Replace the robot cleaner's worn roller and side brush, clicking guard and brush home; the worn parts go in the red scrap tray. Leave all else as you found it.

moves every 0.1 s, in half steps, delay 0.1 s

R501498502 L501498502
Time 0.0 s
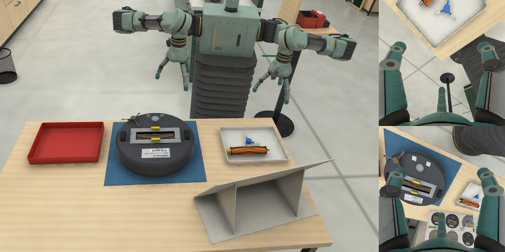C541 R502662511500600500600500496142t500418647i571541647m429541647e444620548 L607673513500600500400500504142t500582647i571459647m429459647e673628534

B500498500
B501491502
B502483504
B503474505
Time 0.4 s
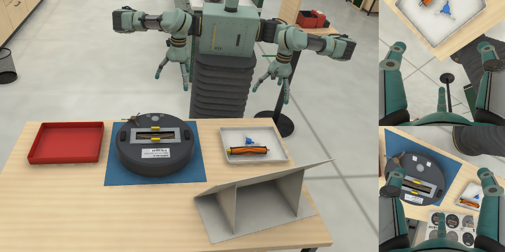C541 R501662511500600500600500496142t500418647i571541647m429541647e443620548 L606673513500600500400500504142t500582647i571459647m429459647e671628534

B504465506
B505458508
B506451509
B507445510
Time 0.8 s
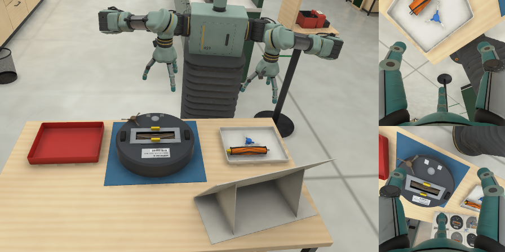C541 R486662508500600500600500498142t500418647i571541647m429541647e430620545 L592673513500600500400500502142t500582647i571459647m429459647e659628535

B507440512
B508437513
B508434513
B508432513
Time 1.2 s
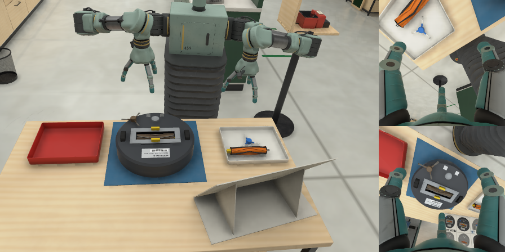C541 R464662503500600500600500502142t500418647i571541647m429541647e408620538 L570673512500600500400500498142t500582647i571459647m429459647e636628536

B508431513
B509432513
B508434513
B508437512
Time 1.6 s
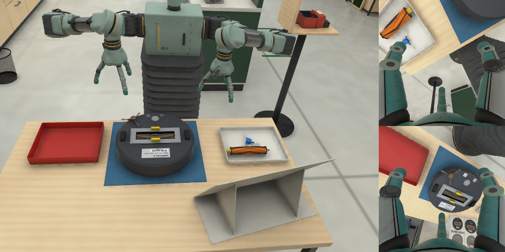C541 R439662497500600500600500506142t500418647i571541647m429541647e382620529 L544673509500600500400500494142t500582647i571459647m429459647e610628536

B507441511
R503496503 B507446510
L503498503 B506451509
B505458508
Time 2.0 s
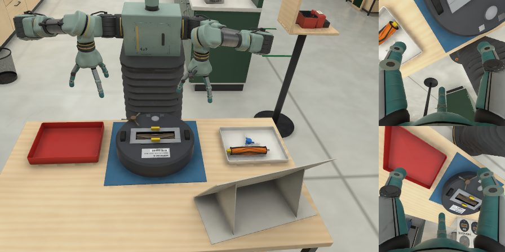C541 R418662490500600500600500509142t500418647i571541647m429541647e359620521 L522673506500600500400500491142t500582647i571459647m429459647e587628536

B504466507
B503475505
B502483503
B501492502
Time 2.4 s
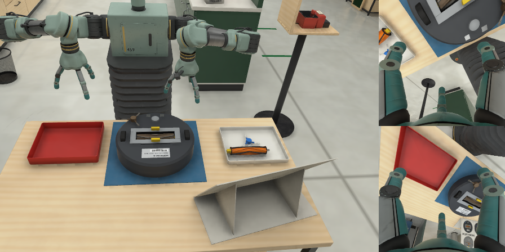C541 R406662487500600500599500511142t500418647i571541647m429541647e346619515 L510673504500600500401500489142t500582647i571459647m429459647e574628535

hold
hold
hold
hold
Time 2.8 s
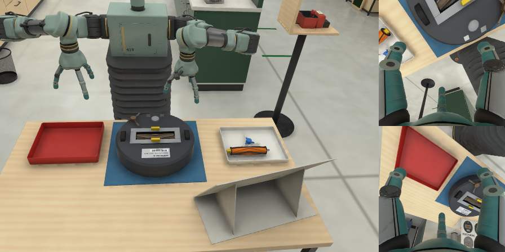C541 R407662486500600500599500511142t500418647i571541647m429541647e344619514 L511673505500600500401500489142t500582647i571459647m429459647e572628535

hold
hold
hold
hold
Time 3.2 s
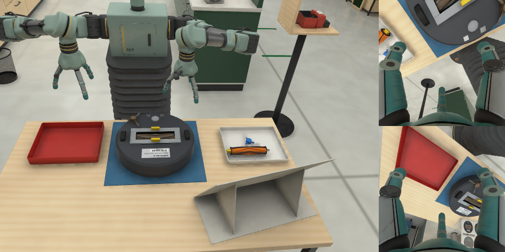C541 R406662486500600500599500511142t500418647i571541647m429541647e344620514 L510673504500600500401500489142t500582647i571459647m429459647e572628535

L492504498500488500500t500498500i498501500m502501500
L484510491500474500500t500490500i491505500m509505500
L470518480500456500500t500488500i490506500m510506500
L462524474500444500500t500490500i490506500m510506500
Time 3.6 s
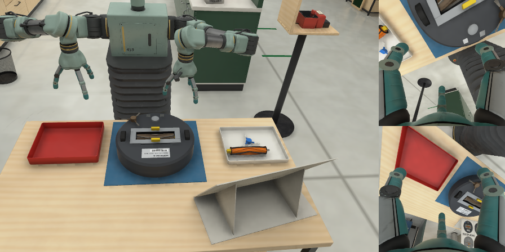C541 R406662486500600500599500511142t500418647i571541647m429541647e344620514 L509674503500600500402500480134t500575647i565462647m435462647e571629534

L457530470500434500500t500493500i491505500m509505500
L453532469498428499500t500494500i490506500m510506500
L453532469498424499500t500495500i490506500m510506500
L451532468500424500500t500494500i490505500m510505500
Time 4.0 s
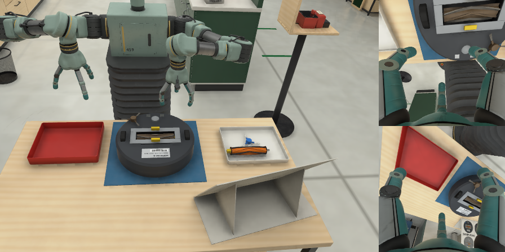C541 R406662486500600500599500511142t500418647i571541647m429541647e344620514 L501680498500600500418500443109t500565647i553469647m447469647e564634527

L452532466499424502500t500493500i490506500m510505500
Re503502497 L452534466498424501500t500492500i490506500m510506500e449548463
L451534468498424499500t500492500i490506500m510506500e446552465
L453534469500424500500t500491500i490506500m510506500e447548469
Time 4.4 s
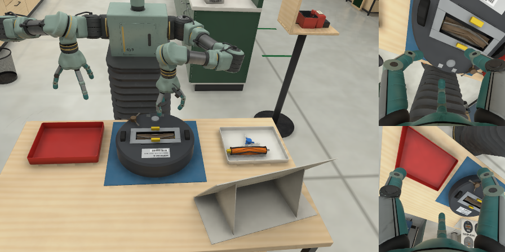C541 R406662486500600500599500511142t500418647i571541647m429541647e344620514 L492686491500600500453500412085t500556647i541476647m459476647e556641520

L455532469500428500500t500491500i489506500m511506500e446540471
L457526470498432499500t500491500i489506500m511506500
L463526476498444499500t500488500i489506500m511507500
L472518483498456499500t500488500i493504500m509506500e469512486
